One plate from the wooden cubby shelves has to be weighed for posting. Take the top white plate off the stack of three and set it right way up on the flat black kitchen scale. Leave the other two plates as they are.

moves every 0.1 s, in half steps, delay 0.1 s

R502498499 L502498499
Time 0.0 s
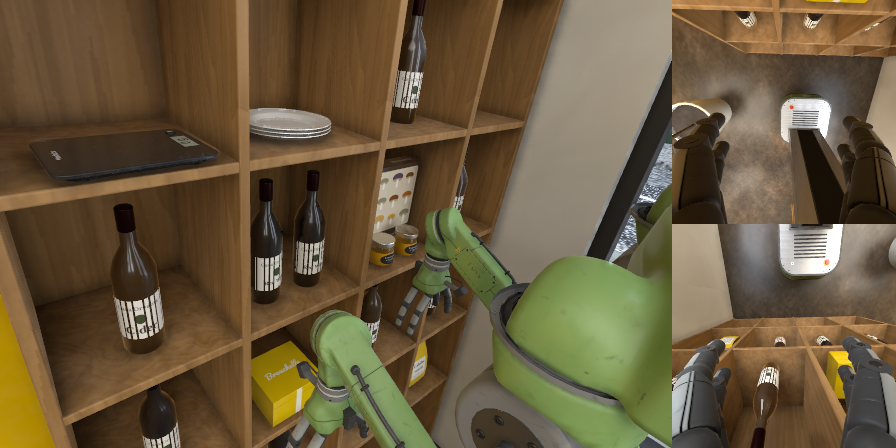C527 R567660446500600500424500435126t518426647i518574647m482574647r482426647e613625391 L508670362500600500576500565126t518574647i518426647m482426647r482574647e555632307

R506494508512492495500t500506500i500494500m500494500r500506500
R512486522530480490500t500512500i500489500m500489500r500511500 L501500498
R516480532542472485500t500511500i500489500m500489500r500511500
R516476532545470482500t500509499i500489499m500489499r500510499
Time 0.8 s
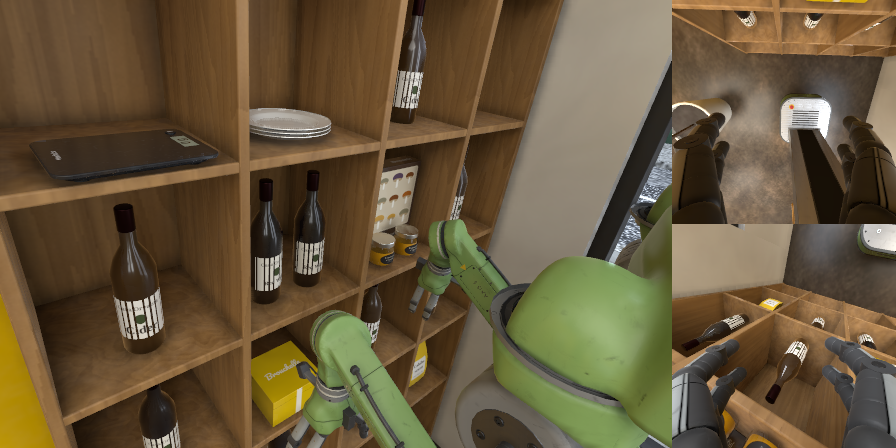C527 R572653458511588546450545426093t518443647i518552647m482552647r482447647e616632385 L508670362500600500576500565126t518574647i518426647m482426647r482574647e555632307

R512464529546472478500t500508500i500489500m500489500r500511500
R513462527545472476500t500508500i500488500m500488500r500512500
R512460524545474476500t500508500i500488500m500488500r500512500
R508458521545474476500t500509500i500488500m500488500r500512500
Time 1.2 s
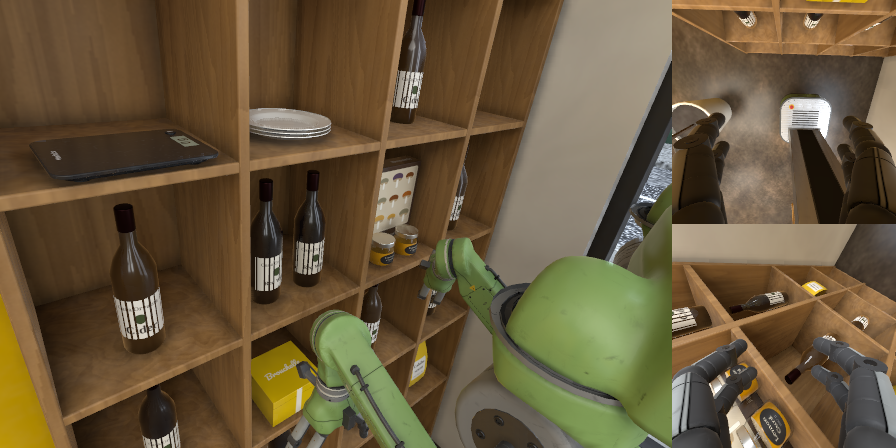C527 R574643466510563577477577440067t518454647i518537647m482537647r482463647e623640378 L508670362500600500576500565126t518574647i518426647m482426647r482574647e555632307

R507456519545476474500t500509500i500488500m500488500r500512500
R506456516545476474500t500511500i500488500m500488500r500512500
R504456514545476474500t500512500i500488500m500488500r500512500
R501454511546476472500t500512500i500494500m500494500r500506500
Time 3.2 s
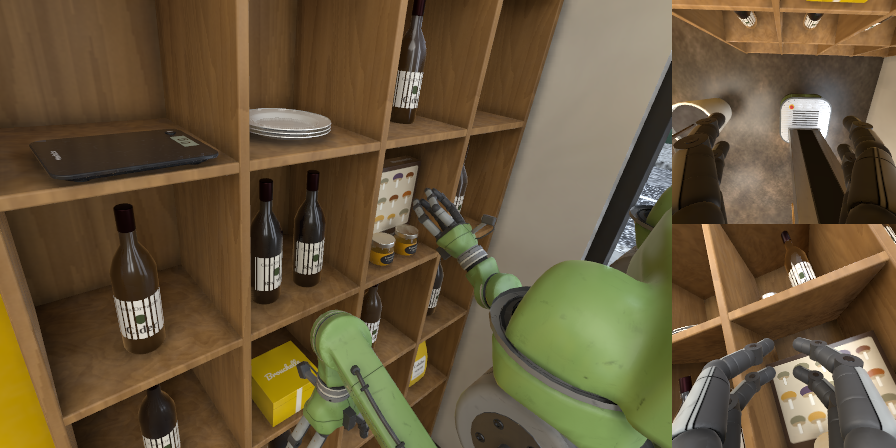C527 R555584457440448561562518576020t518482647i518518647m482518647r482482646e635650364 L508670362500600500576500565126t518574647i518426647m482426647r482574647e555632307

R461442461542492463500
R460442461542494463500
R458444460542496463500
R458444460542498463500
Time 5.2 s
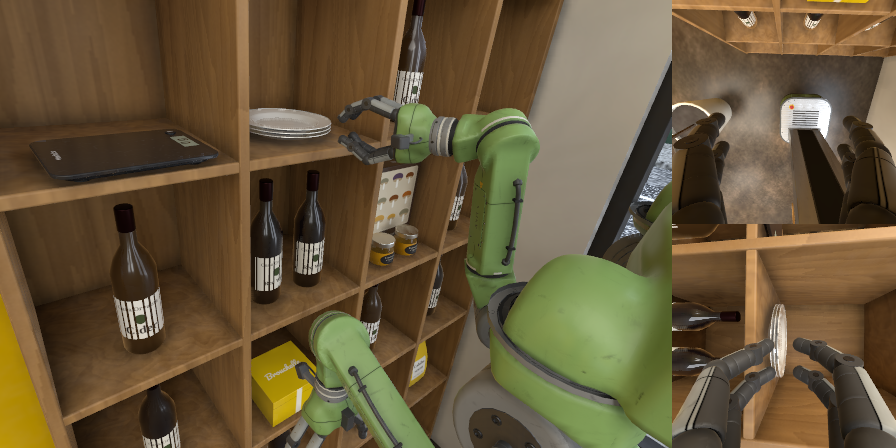C527 R508542422414511550491401505020t518482647i518518647m482518647r482482646e581609386 L508670362500600500576500565126t518574647i518426647m482426647r482574647e556632307

hold
hold
hold
R503500497
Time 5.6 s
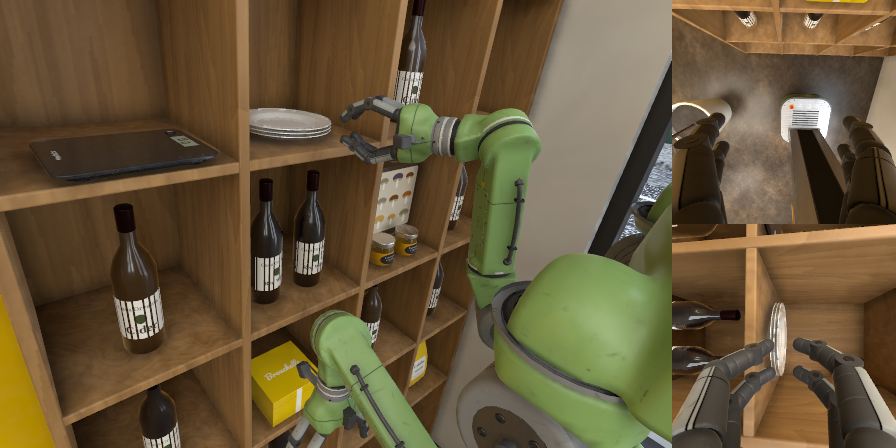C527 R508542423414510550491401505020t518482647i518518647m482518647r482482646e582609386 L508670362500600500576500565126t518574647i518426647m482426647r482574647e555632307

hold
hold
L504498499
hold
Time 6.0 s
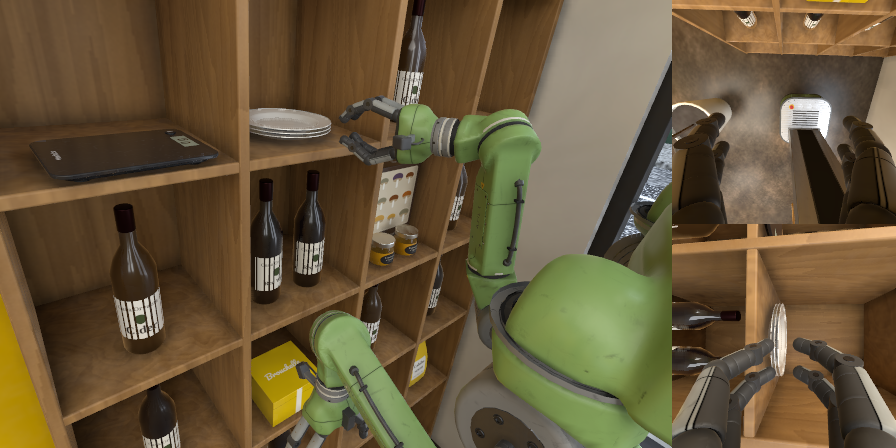C527 R508542422414510550491401505020t518482647i518518647m482518647r482482646e582610386 L508670362500600500576500565126t518574647i518426647m482426647r482574647e556632307

hold
hold
hold
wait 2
R472468523485504495500
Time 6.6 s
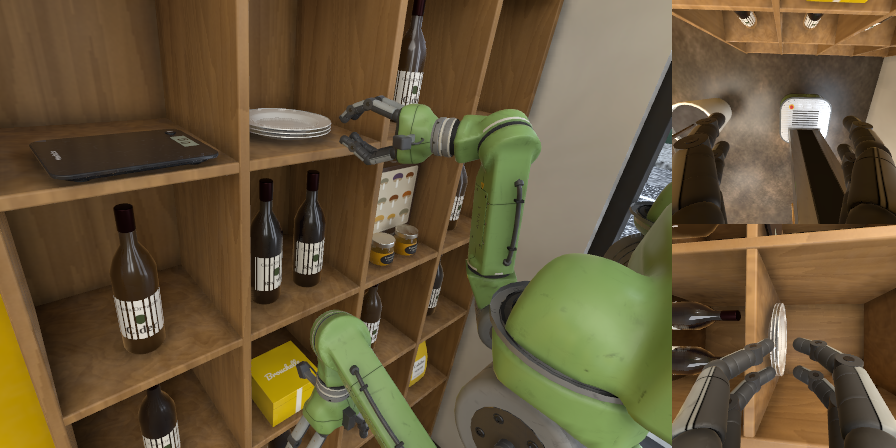C527 R508542422414510550491401505020t518482647i518518647m482518647r482482646e582610386 L508670362500600500576500565126t518574647i518426647m482426647r482574647e556632307

R440442547469510493500
R427442555459514498500
R428466554454516507500
R435478551452518513500
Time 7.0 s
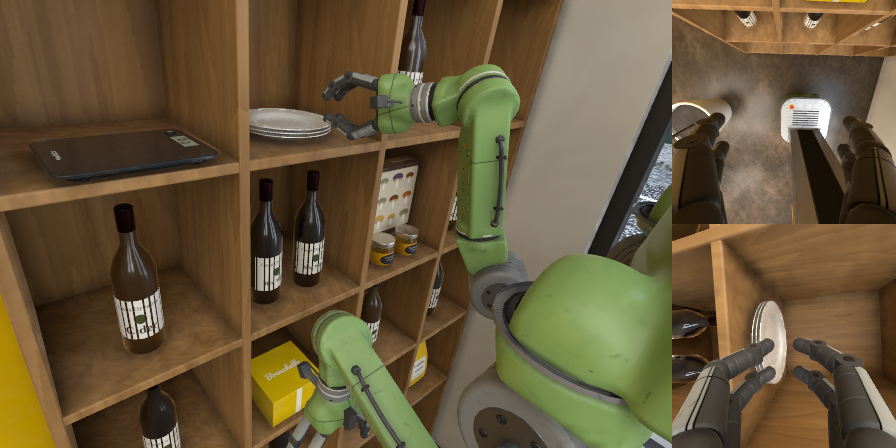C527 R496533432418524552490405528020t518482647i518518647m482518647r482482646e573588392 L508670362500600500576500565126t518574647i518426647m482426647r482574647e556632307

R442484547453520517500
R449488545454520520500
R451492546454522520500
R451494546456522520500
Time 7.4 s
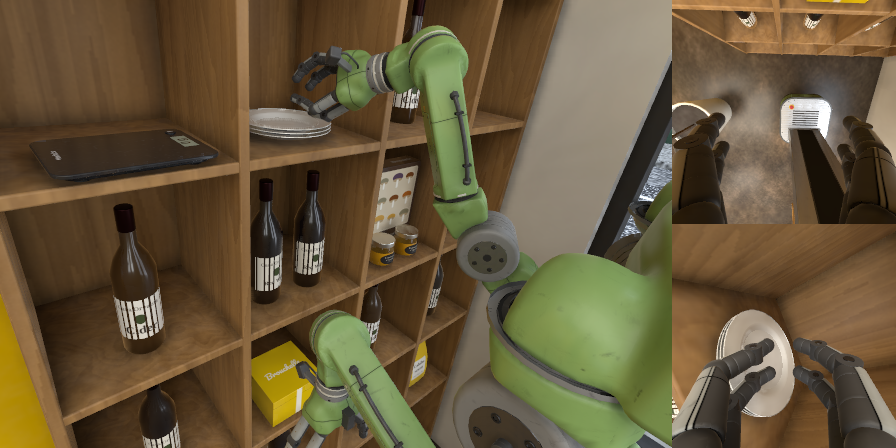C527 R483531442422534553506419559020t518482647i518518647m482518647r482482646e567575396 L508670362500600500576500565126t518574647i518426647m482426647r482574647e556632306

R449498545456522520500
R449502545458522523500
R451502546458524523500
R453504545457524525500
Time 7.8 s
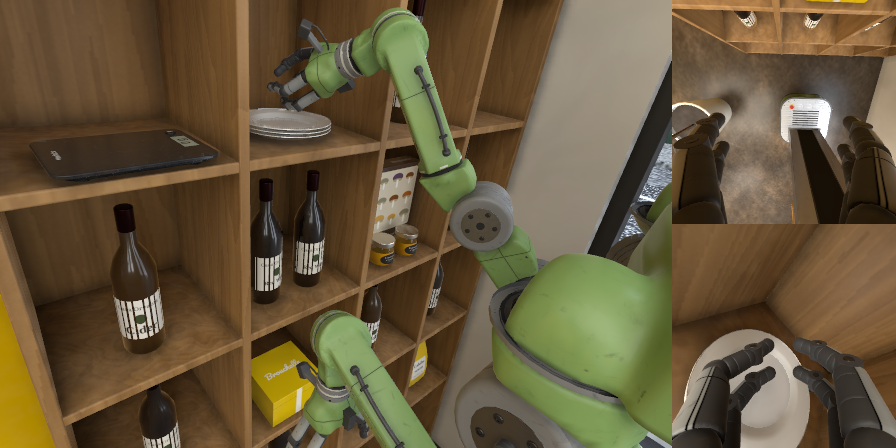C527 R473531450426539554524440577020t518482647i518518647m482518647r482482646e564567399 L508670362500600500576500565126t518574647i518426647m482426647r482574647e556632306

R456504543459524525500
R458508544461524526500
R457512546461526526500e477462522
R453522546462524524500e474466524
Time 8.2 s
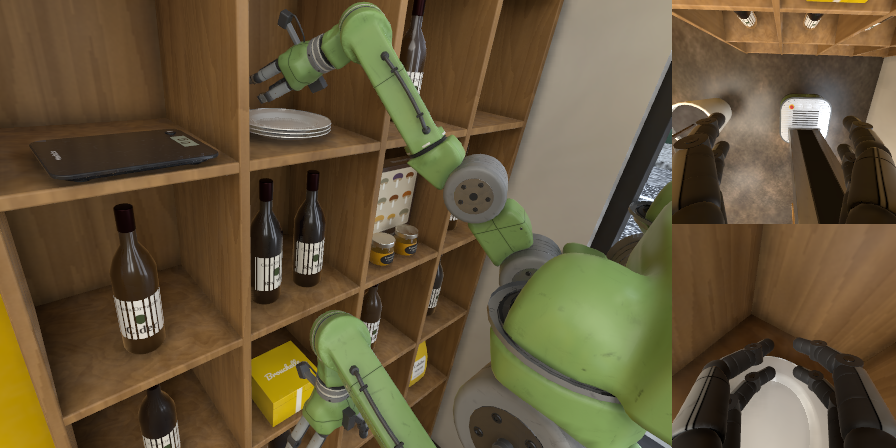C527 R463532459428544554546471584020t518482647i518518647m482518647r482482646e561556403 L508670362500600500576500565126t518574647i518426647m482426647r482574647e556632306

R451532546464522523500e476464524
R467526534475516515500e485474516
R489512516e496490507
Re500500500
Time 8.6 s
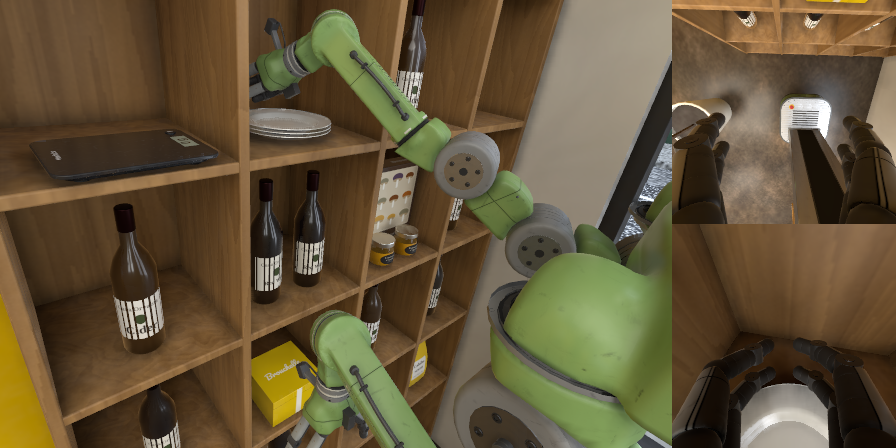C527 R452538469430548554561500579020t518482647i518518647m482518647r482482646e557548407 L508670362500600500576500565126t518574647i518426647m482426647r482574647e556632306

hold
hold
hold
hold
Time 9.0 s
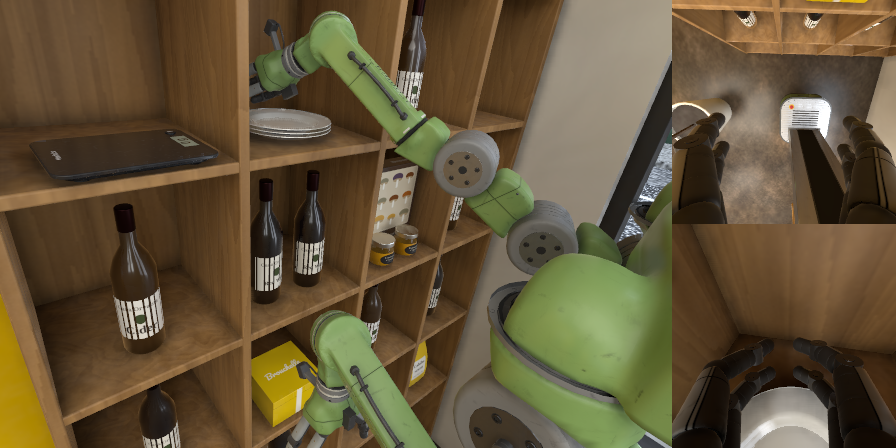C527 R453538469430547554561500579020t518482647i518518647m482518647r482482646e557549407 L508670362500600500576500565126t518574647i518426647m482426647r482574647e556632306

R504500499
hold
R507498498
hold
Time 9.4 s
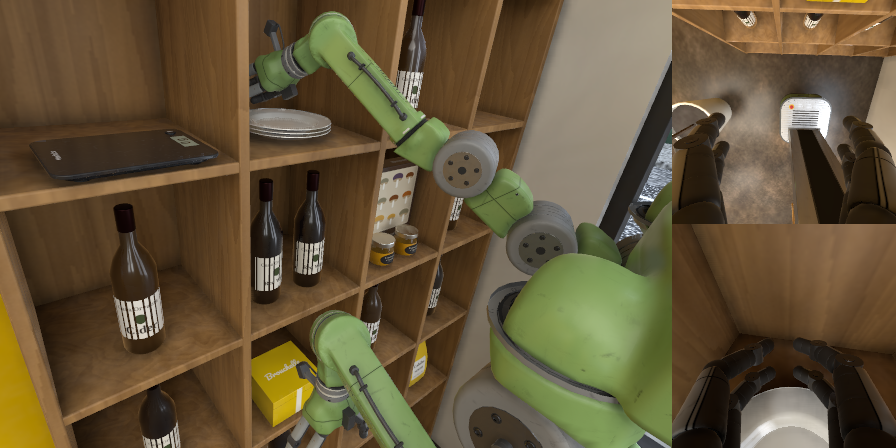C527 R453538469430547554561500579020t518482647i518518647m482518647r482482646e557549407 L508670362500600500576500565126t518574647i518426647m482426647r482574647e556632306

hold
hold
hold
hold
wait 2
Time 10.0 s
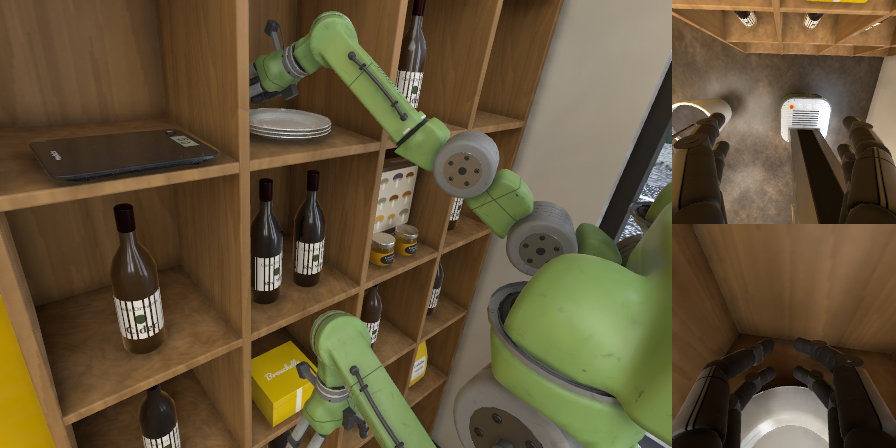C527 R453538469430547554561500579020t518482647i518518647m482518647r482482646e557549407 L508670362500600500576500565126t518574647i518426647m482426647r482574647e556632306

R504506499498500499500
R504512499497500497500
R504512499
R507508498497500497500
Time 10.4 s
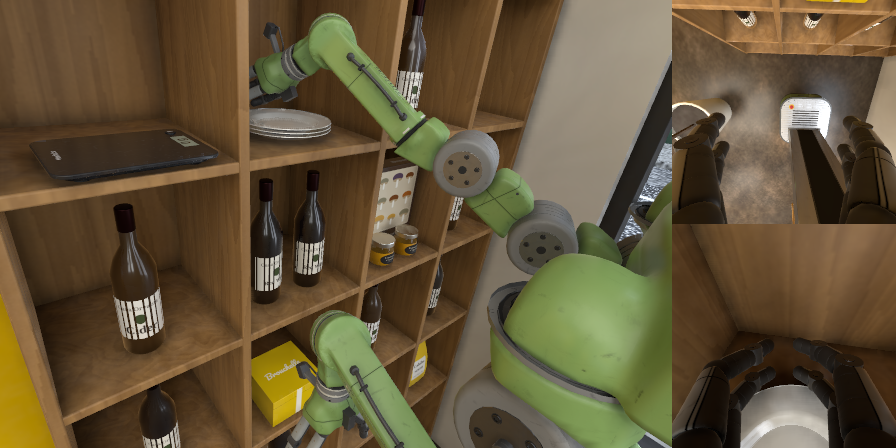C527 R453540469431549553561500579020t518482647i518518647m482518647r482482646e557549407 L508670362500600500576500565126t518574647i518426647m482426647r482574647e556632306

R510506495497500497500
R514500494497500495500
R518498489497500495500e500502500
R523496486495500494500e498508499
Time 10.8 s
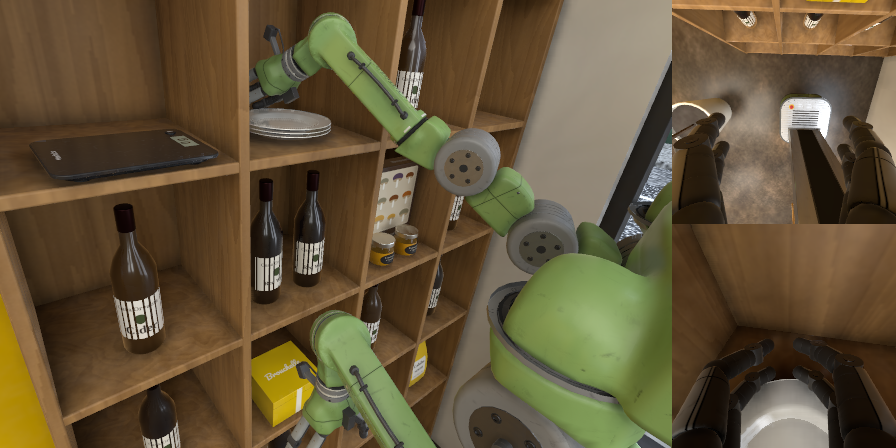C527 R454541468433552552561500579020t518482647i518518647m482518647r482482646e557548407 L508670362500600500576500565126t518574647i518426647m482426647r482574647e556632306

R524498484495500494500
R523498486495500494500
R523502486495500494500m500500499
R525504487
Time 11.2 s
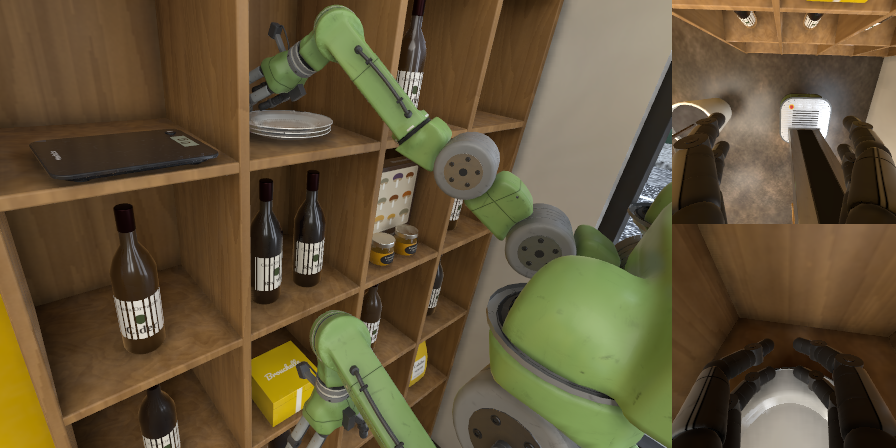C527 R458541465435556550561500579020t518482647i518518647m482518647r482482646e557549407 L508670362500600500576500565126t518574647i518426647m482426647r482574647e556632306

R525506487497502497500
R523506486497500497500
R523504486497500497500
R523506486m500499500
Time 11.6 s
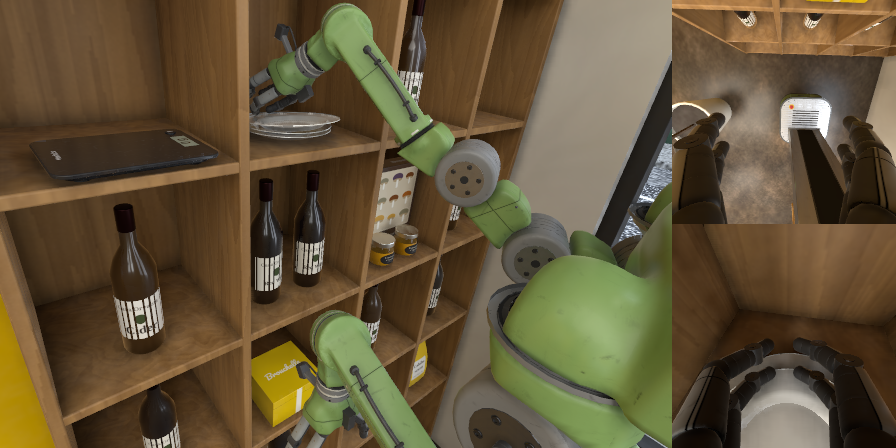C527 R462542462436558550561500579020t518482647i518518647m482519646r482482646e558553406 L508670362500600500576500565126t518574647i518426647m482426647r482574647e556632306

R520506489
R516500490502498499500
R517472486514490494500
R523444480528480490500r500500501
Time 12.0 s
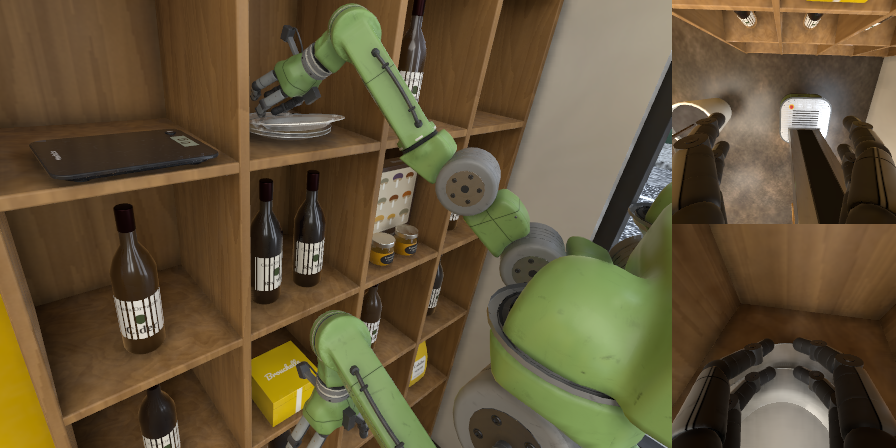C527 R465540460436558550559496581020t518482647i518518647m482518646r482482646e559555405 L508670362500600500576500565126t518574647i518426647m482426647r482574647e556632306

R534440469538474491500
R545460461541472489500
R549474460542472485500
R551478463542474485500
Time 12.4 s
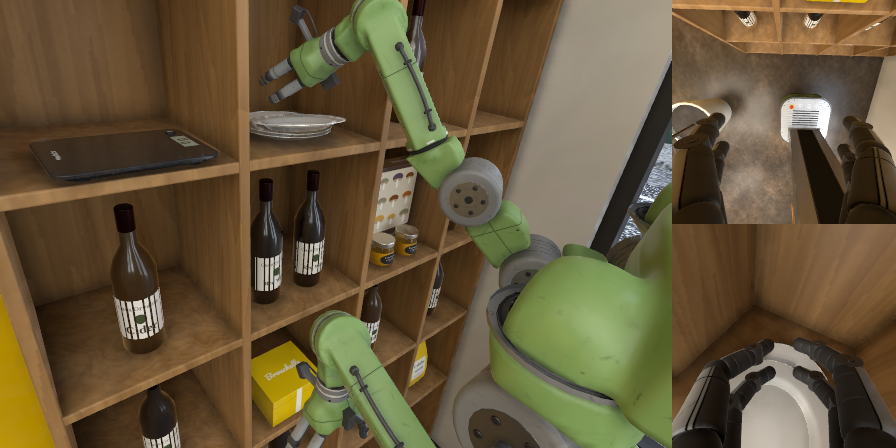C527 R473531452430548552541467585020t518482647i518518647m482518646r482482647e560561402 L508670362500600500576500565126t518574647i518426647m482426647r482574647e556632306

R551484463543474483500
R551488461543474483500
R554490460543476483500
R556492460544478484500
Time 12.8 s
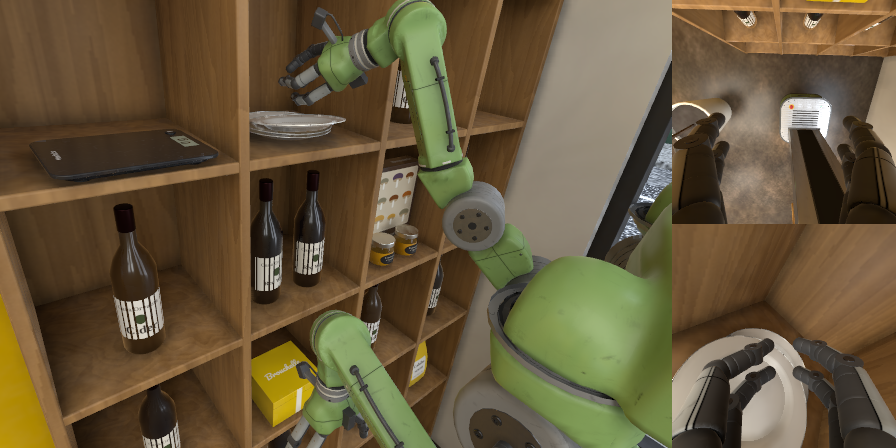C527 R483528444425540553520438576020t518482647i518518647m482518646r482482647e563571399 L508670362500600500576500565126t518574647i518426647m482426647r482574647e556632307

R560496461544478484500
R560502461544478484500
R562506460546480485500
R566508461546480487500
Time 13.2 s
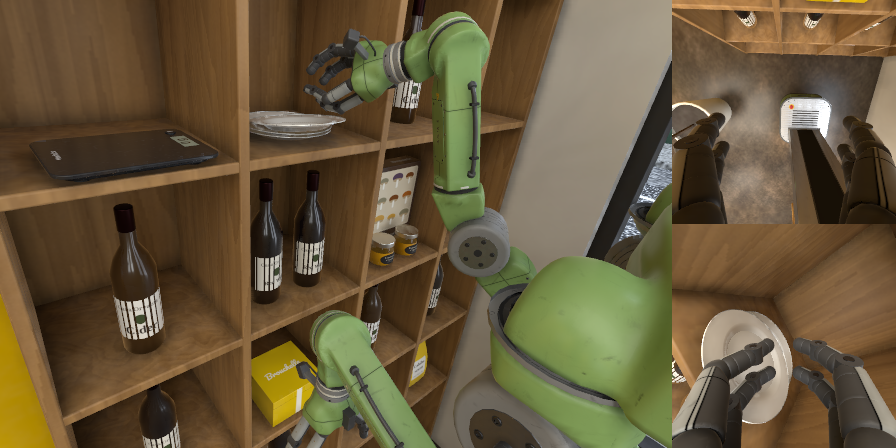C527 R495528436421530553502415553020t518482647i518518647m482518646r482482647e567582396 L508670362500600500576500565126t518574647i518426647m482426647r482574647e556632307

R566512468546480485500
R561518477544482480500e515546500 Le499498502
R548542492538482476500
R532562503531482474500
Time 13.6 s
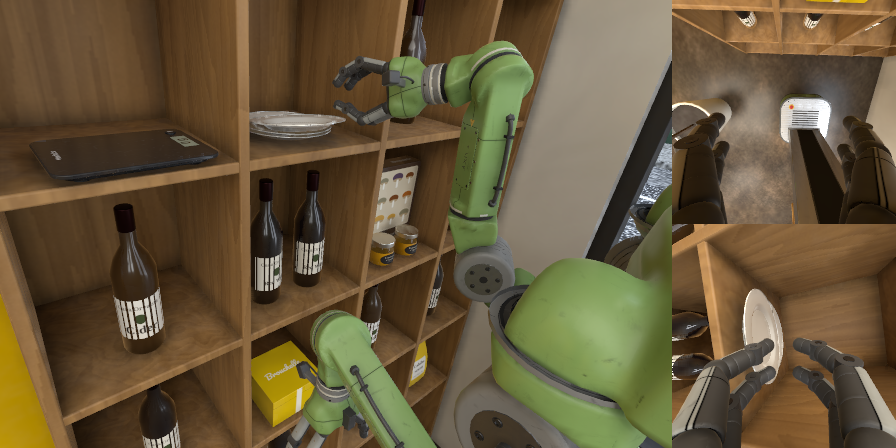C527 R506532431417525550485404522020t518482647i518518647m482518646r482482647e571593395 L508670362500600500576500565126t518574647i518426647m482426647r482574647e556632307

R519548508518488480500
R509520505
hold
hold
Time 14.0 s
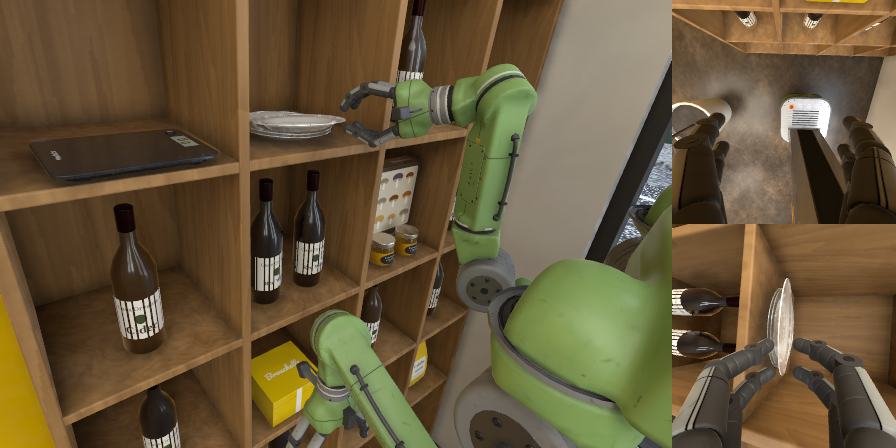C527 R509539432417528548476404513020t518482647i518518647m482518646r482482647e574597397 L508670362500600500576500565126t518574647i518426647m482426647r482574647e556632307

hold
hold
R502498499
R502498499
hold
